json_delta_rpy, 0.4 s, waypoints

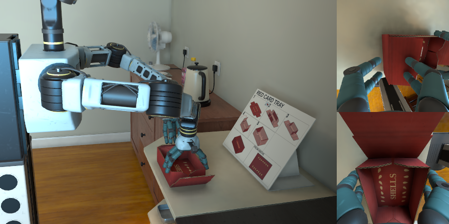R 487 -57 58, 0 7 -100, -100 0 0, 112, tips 19 -74 126, 19 74 125, -19 74 126, -19 -73 126. L 485 122 89, 0 -38 -93, 0 -93 38, 49, tips 19 33 131, 19 -32 131, -19 -31 131, -19 32 131. Base. Camera 121 -1181 658, 24 92 -31, 97 -25 3

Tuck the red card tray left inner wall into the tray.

{"right": {"position": {"x": -0.1, "y": 0.1, "z": -2.4}, "rotation": {"roll": -0.2, "pitch": -0.2, "yaw": 0.1}, "thumb": {"thumb_x": 0.0, "thumb_y": -3.6, "thumb_z": -2.1}, "index": {"index_x": 0.0, "index_y": 3.6, "index_z": -2.2}, "middle": {"middle_x": 0.0, "middle_y": 3.6, "middle_z": -2.2}, "ring": {"ring_x": 0.0, "ring_y": -3.5, "ring_z": -2.2}}, "left": {"position": {"x": 0.0, "y": -0.1, "z": -1.1}, "rotation": {"roll": 0.1, "pitch": 0.1, "yaw": -0.1}, "grip": 0.43, "thumb": {"thumb_x": 0.0, "thumb_y": -0.7, "thumb_z": 0.0}, "index": {"index_x": 0.0, "index_y": -0.3, "index_z": 0.0}, "middle": {"middle_x": 0.0, "middle_y": -0.4, "middle_z": 0.0}, "ring": {"ring_x": 0.0, "ring_y": -0.3, "ring_z": 0.6}}, "base": {"forward": -0.1, "left": 0.2, "turn_left": 0.0}}
